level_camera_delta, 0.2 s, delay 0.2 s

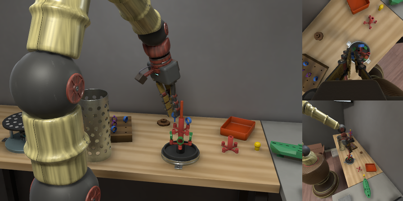R 73 452 1017, 25 95 18, 59 0 -81, 8. Base. Camera 606, 0 38 92, 100 0 0

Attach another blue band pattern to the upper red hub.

R501509499500500500492 B500500500
